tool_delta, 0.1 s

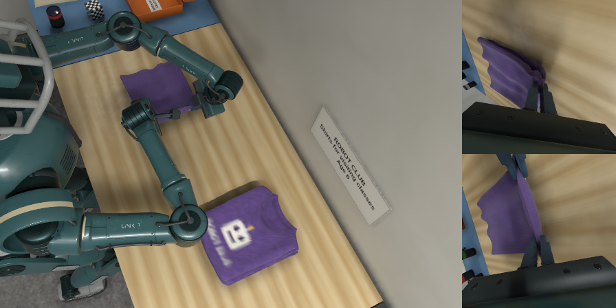R -128 1086 663, 9 87 48, 38 41 -83, 8. L -10 1084 724, -44 87 24, 38 42 -82, 7. Base. Camera 1134, 8 88 46, 100 -10 0

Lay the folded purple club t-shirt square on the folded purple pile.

R506485478494500498499 L493486478494500502498 B500500500
